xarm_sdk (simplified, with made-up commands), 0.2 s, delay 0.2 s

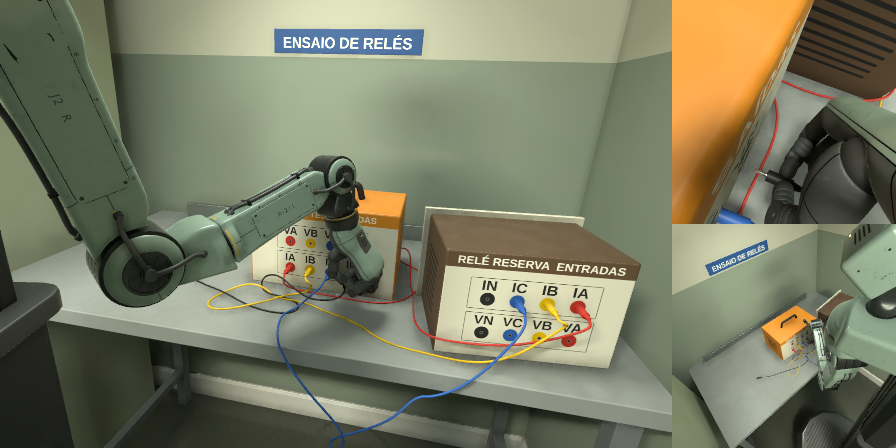R 410 -371 891, 32 32 -89, -30 -86 -42, 0, tips 23 42 128, 25 66 130, 8 55 74, -14 53 66. Base. Camera -319 -316 1271, 95 -4 -31, -3 -100 4
arm.set_servo_cartesian([409.6, -371.3, 891.3, -154.8, -9.9, -24.2])
arm.set_gripper_position(0)
arm.move_thumb(23.1, 42.2, 127.8)
arm.move_index(24.8, 65.6, 130.0)
arm.move_middle(8.1, 54.6, 73.6)
arm.move_ring(-13.6, 52.7, 65.9)
base.move(0.0, 0.0, 0.0)

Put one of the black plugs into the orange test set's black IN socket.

arm.set_servo_cartesian([416.5, -375.1, 892.2, -154.8, -9.9, -23.7])
arm.move_thumb(23.4, 51.9, 122.8)
arm.move_index(26.8, 55.7, 124.0)
arm.move_middle(7.9, 54.7, 74.7)
arm.move_ring(-13.6, 51.7, 67.0)
base.move(0.1, 0.0, 0.0)
